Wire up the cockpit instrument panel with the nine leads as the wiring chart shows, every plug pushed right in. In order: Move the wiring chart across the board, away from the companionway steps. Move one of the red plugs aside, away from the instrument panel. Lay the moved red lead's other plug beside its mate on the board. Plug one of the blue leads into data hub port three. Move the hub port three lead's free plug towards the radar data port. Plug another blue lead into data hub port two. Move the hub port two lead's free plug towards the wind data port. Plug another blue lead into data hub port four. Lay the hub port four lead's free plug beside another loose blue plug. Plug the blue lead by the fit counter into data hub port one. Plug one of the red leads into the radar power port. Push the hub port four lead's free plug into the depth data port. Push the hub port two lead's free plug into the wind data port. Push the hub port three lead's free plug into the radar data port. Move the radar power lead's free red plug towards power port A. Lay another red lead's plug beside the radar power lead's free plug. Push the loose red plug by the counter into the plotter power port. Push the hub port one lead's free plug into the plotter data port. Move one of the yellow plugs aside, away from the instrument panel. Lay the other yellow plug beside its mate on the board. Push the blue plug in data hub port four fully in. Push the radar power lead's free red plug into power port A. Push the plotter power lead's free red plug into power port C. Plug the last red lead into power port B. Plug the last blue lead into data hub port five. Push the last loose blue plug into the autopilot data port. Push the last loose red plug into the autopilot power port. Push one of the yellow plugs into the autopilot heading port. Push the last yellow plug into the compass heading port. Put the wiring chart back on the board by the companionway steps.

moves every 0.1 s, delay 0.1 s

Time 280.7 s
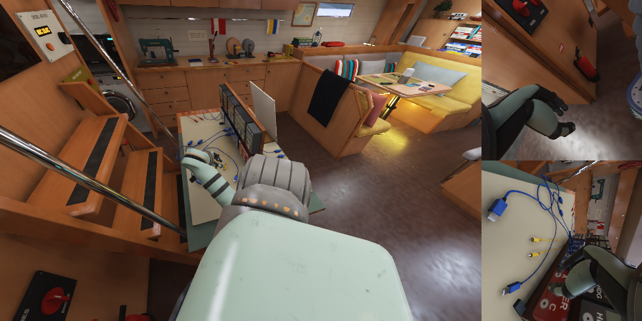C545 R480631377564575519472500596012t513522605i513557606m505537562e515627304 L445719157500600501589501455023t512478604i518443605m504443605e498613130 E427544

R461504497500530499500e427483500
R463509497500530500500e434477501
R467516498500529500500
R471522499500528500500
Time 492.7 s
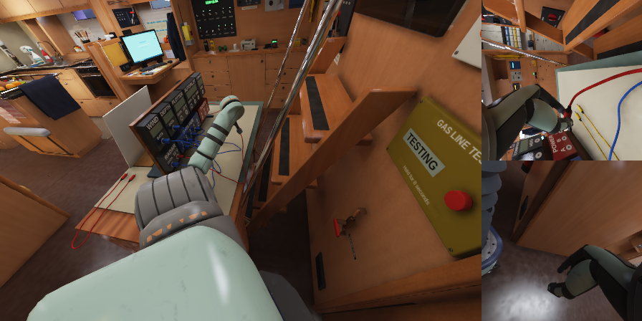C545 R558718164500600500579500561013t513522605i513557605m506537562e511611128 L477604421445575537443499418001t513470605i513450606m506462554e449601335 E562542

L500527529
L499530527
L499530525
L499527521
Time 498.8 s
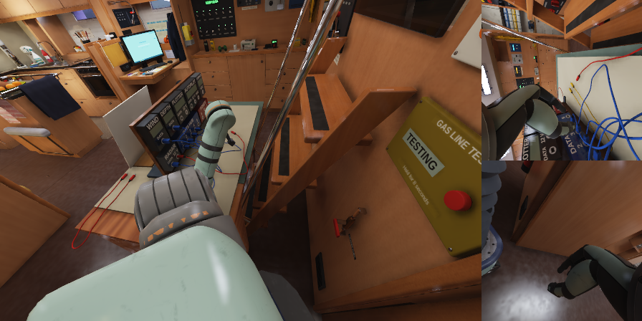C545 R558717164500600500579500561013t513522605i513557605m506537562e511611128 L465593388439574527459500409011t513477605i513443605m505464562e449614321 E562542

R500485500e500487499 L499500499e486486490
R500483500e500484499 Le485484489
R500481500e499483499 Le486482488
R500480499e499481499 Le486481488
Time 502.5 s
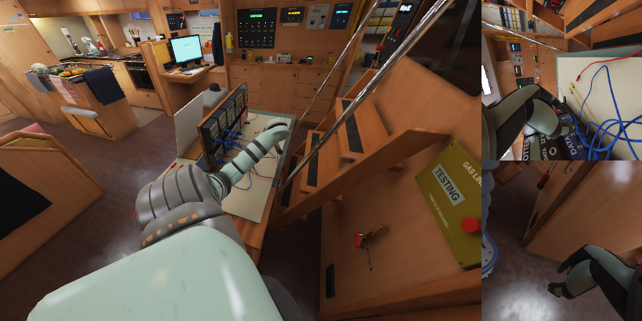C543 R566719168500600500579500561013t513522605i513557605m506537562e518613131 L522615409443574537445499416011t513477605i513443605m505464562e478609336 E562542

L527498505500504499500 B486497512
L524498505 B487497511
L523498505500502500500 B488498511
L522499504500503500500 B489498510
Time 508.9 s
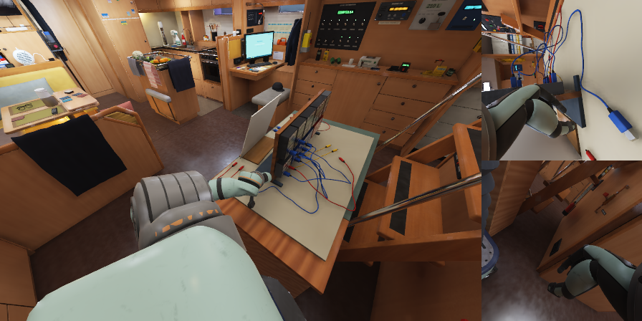C543 R566719168500600500579500561013t513522605i513557605m506537562e518613131 L515636366478574564405500467011t513477605i513444605m505463562e430602321 E562542

L481501520499517500500
L481500520500518500500
L481500520500518500500
L482501520500517499500
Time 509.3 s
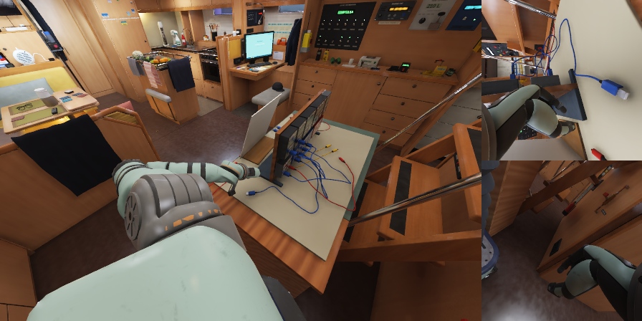C543 R566719168500600500579500561013t513522605i513557605m506537562e518613131 L507637375495574567400500494011t513477605i513444605m505463562e419580328 E562542

L484501520500517499500
L487501520500517500500
L490502521500517500500
L492502522500518500500
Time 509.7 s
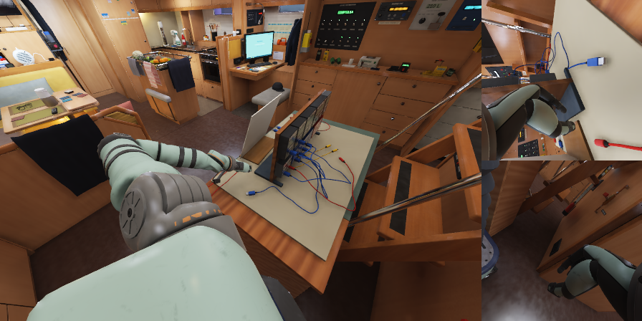C543 R566719168500600500579500561013t513522605i513557605m506537562e518613131 L500638384513574566402500520011t513477605i513444605m505463562e419563334 E562542

L493502522499518500500
L494502521499517500500
L494502521500516500500
L494503521500516500500
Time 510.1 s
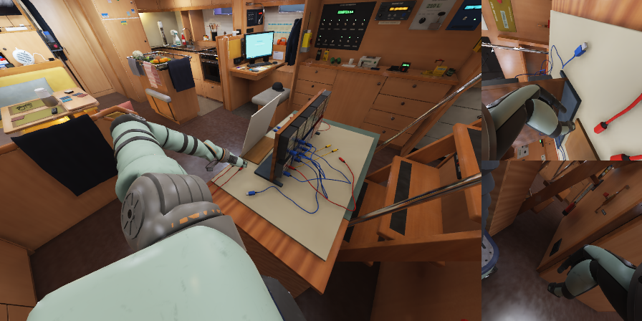C543 R566719168500600500579500561013t513522605i513557605m506537562e518613131 L497640393529574561410500543011t513477605i513444605m505463562e427556342 E562542

L495505519500514500500
L497510514500510500500
L500514509500507500500
L501514505
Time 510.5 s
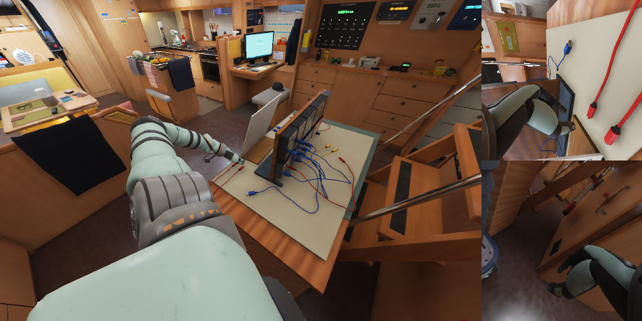C543 R566719168500600500579500561013t513522605i513557605m506537562e518613131 L494643402543574552422500563011t513477605i513444605m505463562e434562347 E562542

L502511502500500501500
hold
L501500499
L501498499500500500500
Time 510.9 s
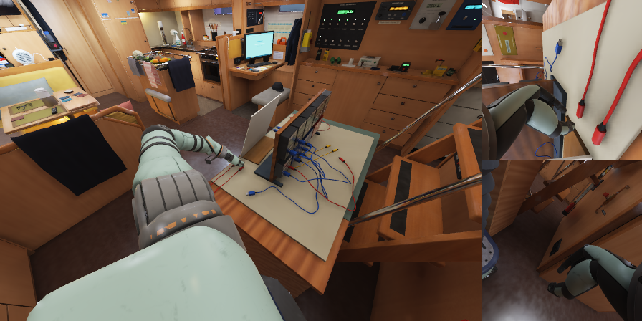C543 R566719168500600500579500561013t513522605i513557605m506537562e518613131 L495649403544574551424500565011t513477605i513444605m505463562e437568347 E562542

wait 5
L501498499
hold
hold
L501503497
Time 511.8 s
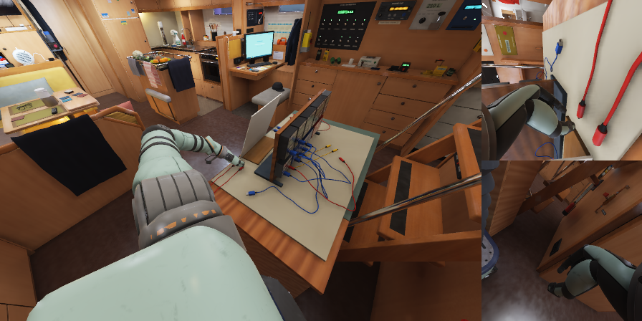C543 R566719168500600500579500561013t513522605i513557605m506537562e518613131 L495649403544574551424500565011t513477605i513444605m505463562e437568347 E562542

L501509496
L501513496
L501514496
L501511497
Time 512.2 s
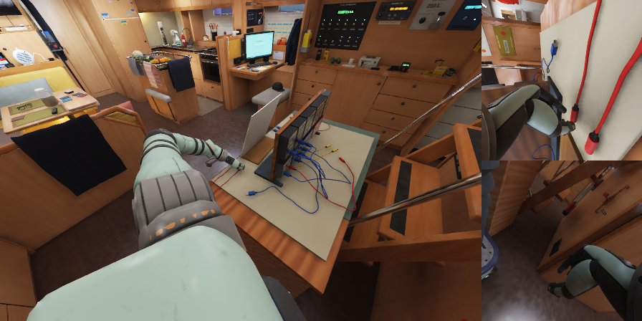C543 R566719168500600500579500561013t513522605i513557605m506537562e518613131 L495653402544574551424500565011t513477605i513444605m505463562e438571347 E562542

L501507499
L501503499
hold
hold
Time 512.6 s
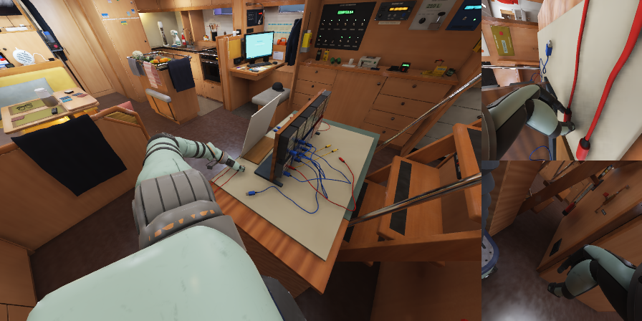C543 R566719168500600500579500561013t513522605i513557605m506537562e518613131 L495656402544574551424500565011t512477605i513445605m505463562e439574347 E562542

Lt501496500i500502500
Lt501493500i500504500
hold
Lt501493500i501505500
Lt501493500i501506500
Lt501499500i501507500
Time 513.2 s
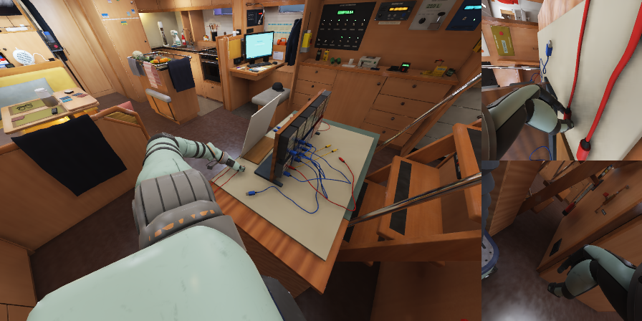C543 R566719168500600500579500561013t513522605i513557605m506537562e518613131 L495656402544574551424500565005t512472605i513446606m505463562e438574347 E562542

Lt501500499i501508499
L500501501t501494498i501507498
Lt501489496i502510496m500500498
Lt501485496i502513495m500500497
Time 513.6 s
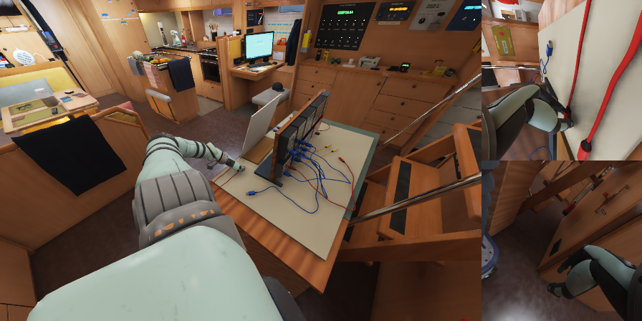C543 R566719168500600500579500561013t513522605i513557605m506537562e518613131 L495656402544574551424501565003t512471605i513448607m505463562e438574347 E562542

Lt501488496
Lm500500497
Lm500500497
Lt501490497
hold
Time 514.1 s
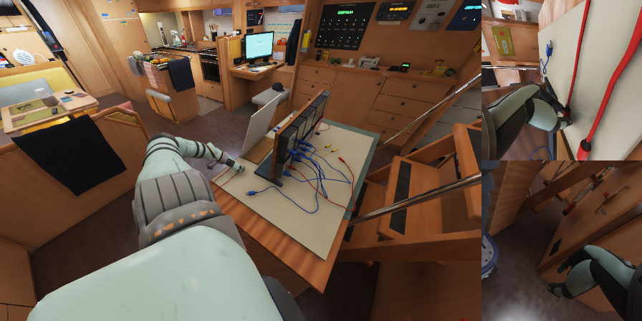C543 R566719168500600500579500561013t513522605i513557605m506537562e518613131 L495656402544574551424501565000t512468604i513447606m505463558e438575347 E562542

L499500501i502515495m500500497
L499497501t502489496i503515495
L499493500
L499483497t501490496i502513495m500500498
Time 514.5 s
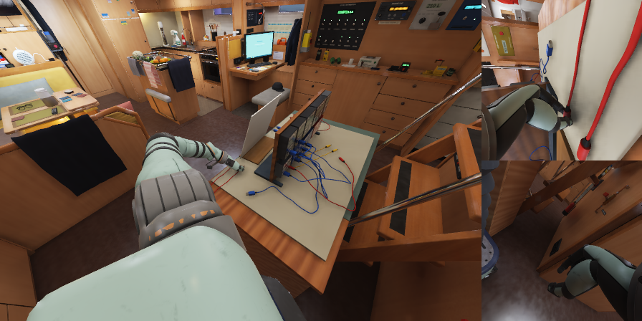C543 R566719168500600500579500561013t513522605i513557605m506537562e518613131 L495655402544574551424500565000t512469605i513448606m505463555e438574346 E562542

L500475493t501493498i501509497
L501471488500498500500t500493498i500508498m500499499
L503470485500495500500t501491497i501508497
L506476482500489500500t501489497i502510497
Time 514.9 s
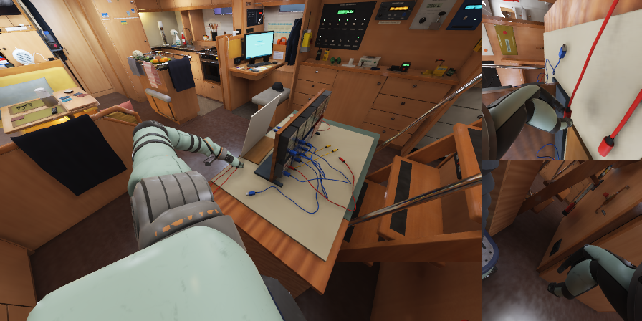C543 R566719168500600500579500561013t513522605i513557605m506537562e518613131 L495645398542574552422500563002t512470605i513449606m505463554e434564346 E562542

L509484479500483500500t501488496i502511496
L511490477500479499500t501490497i502510497m500500499
L512494476500476499500t501491497i501509497
L513495476500475500500t501493498i501507498m500500501
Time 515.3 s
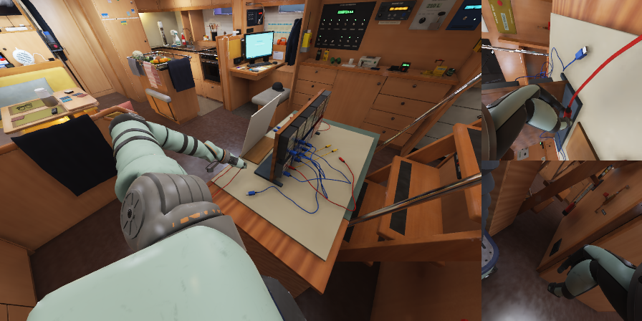C543 R566719168500600500579500561013t513522605i513557605m506537562e518613131 L498639389527574562408500539001t512469605i514449606m505462553e426555341 E562542

L515495476500475500500t501492498
L519494475500475500500t501493498e489551474
L523494474501474500500e502558478
L527495474501474501500m500501501e516565481
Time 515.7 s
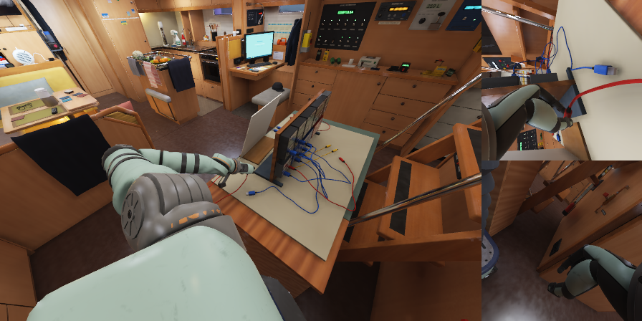C543 R566719168500600500579500561013t513522605i513557605m506537562e518613131 L505638378501575566400501501002t512470605i514449606m505462554e418572330 E562542

L530495473500475501500t502491498i501508498e531570481
L531495472500475501500t502490497i501509497e545571479
L531494473501474501500t502488496i501510496m500499499e557569476
L532494474501475501500t502488496i502512496m500499498
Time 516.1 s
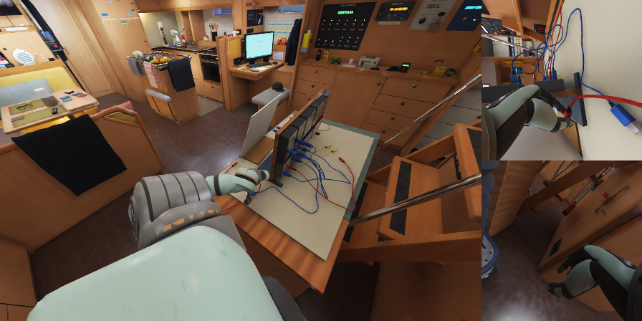C543 R566719168500600500579500561013t513522605i513557605m506537562e518613131 L516636366476575562407501463001t512470605i514449606m506463555e430602321 E562542

L534494475500477501500t502486495i502513496
L538493479500480501500
L543492483500484501500
L547491487501488501500
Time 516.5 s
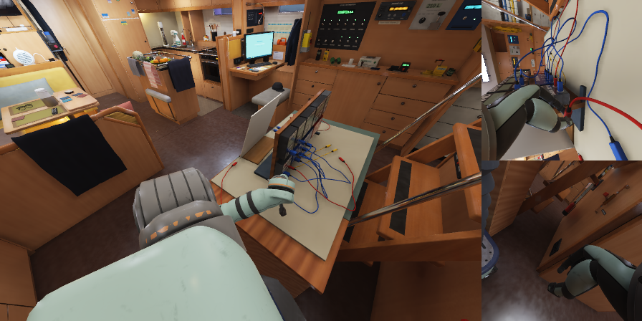C543 R566719168500600500579500561013t513522605i513557605m506537562e517613131 L528633357459575552422501437001t512469605i514449606m506462553e460624309 E562542

L549490490501490501500e564500495
L550489491500491501500t502488496e560493501
L549489492500492500500t502487495e557489498
L546490492500493500500
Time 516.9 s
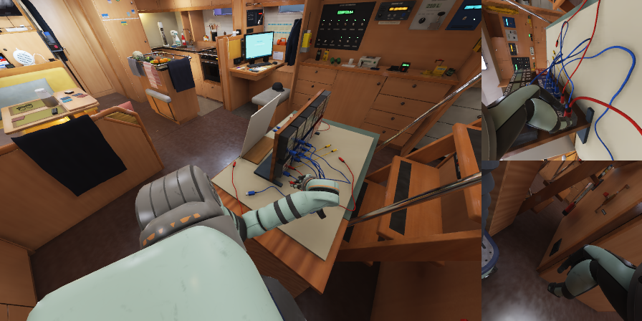C543 R565719168500600500579500561013t513522605i513557605m506537562e517613131 L552629351449574543435500424001t512469605i514449606m506462553e490625305 E562542

L541490492500494500500
L531492494500495499500
L519495497500497499500
L508497499
